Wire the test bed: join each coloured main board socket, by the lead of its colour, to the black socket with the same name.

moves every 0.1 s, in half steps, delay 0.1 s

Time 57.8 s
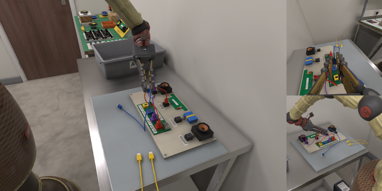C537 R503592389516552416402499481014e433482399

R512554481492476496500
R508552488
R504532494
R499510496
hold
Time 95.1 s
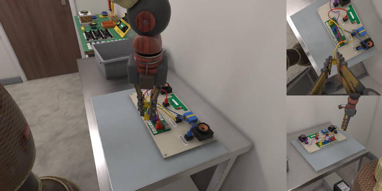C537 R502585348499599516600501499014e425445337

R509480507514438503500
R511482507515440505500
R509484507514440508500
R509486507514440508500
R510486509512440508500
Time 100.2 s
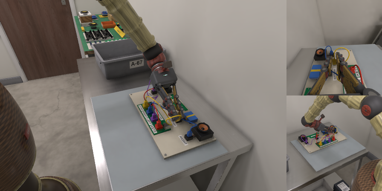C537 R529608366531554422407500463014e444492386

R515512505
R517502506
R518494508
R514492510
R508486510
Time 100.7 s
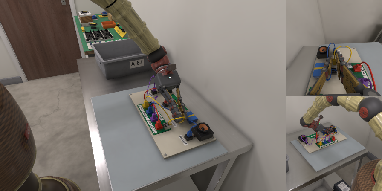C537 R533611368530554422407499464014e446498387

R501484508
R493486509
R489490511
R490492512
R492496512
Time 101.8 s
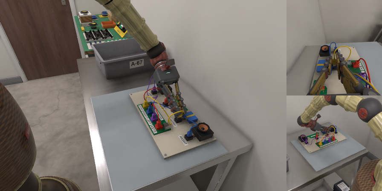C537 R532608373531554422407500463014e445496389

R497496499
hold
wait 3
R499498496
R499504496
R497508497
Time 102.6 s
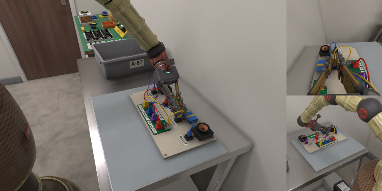C537 R532608373531554422407500463014e445496389

R497508497
R499504498502500499500
R498504501506500500500
R495504504512500504500
R494504507518498508500
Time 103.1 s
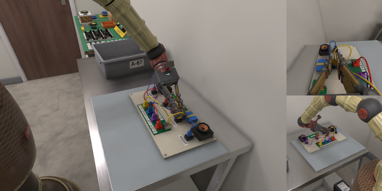C537 R532610373531556423407501463014e446498389

R494504507522498509500
R492506507525500510500
R493510505523500510500
R493514505515500507500
R493520503
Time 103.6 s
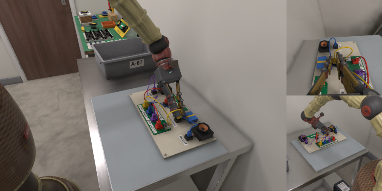C537 R532610374527570434407501463014e446490385

R491524504
R493526503
R492524501
R493522498
R492518496
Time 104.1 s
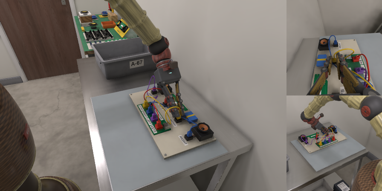C537 R532612375527570434407501464014e446490385

R493518494
hold
hold
R496508495503498503510
R497498497503498503508
R497496497
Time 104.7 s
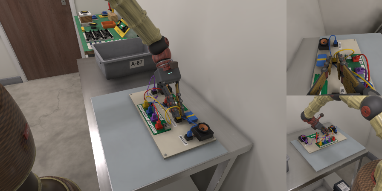C537 R532612375526571435407501463014e446490385

hold
hold
hold
hold
hold
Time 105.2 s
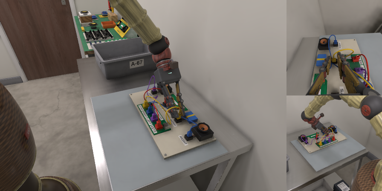C537 R531612375526572436407500463022e445489384

hold
R493476515
R485452533
R477428552
R469418554
R467404553
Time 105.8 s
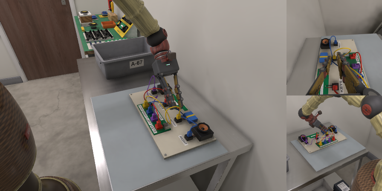C537 R529603382526572436407501463022e442483387

R462398542501502502540
R454398519511502507540
R448400494521502509540
R450412470526502512540
R455428459526502512540
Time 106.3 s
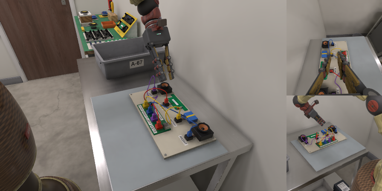C537 R518578390524577441407501463027e429461385

R463444465518502508540
R472454476508500505540
R485474489501500504540
R496488495501502502540
R499498496501502502540
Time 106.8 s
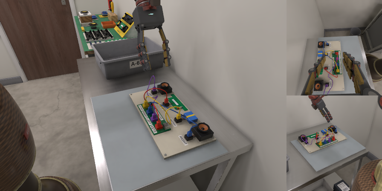C537 R509564384520586452407501463070e420445374

R499496496500500500540
R498496494500500500540
R497496497500500500536
hold
hold
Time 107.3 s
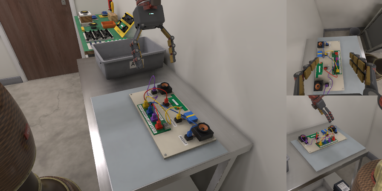C537 R509564384519586452407500463114e420445374

hold
hold
hold
R499496496
hold
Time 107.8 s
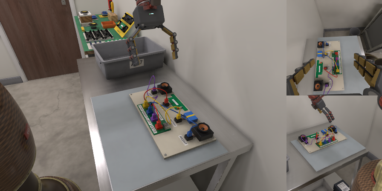C537 R509564384519586452407500463132e420445374

hold
hold
hold
hold
hold
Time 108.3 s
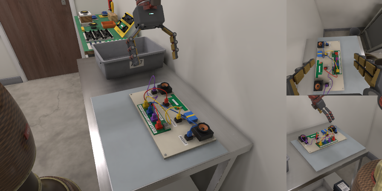C537 R509564384519586452407500463132e420445374

done
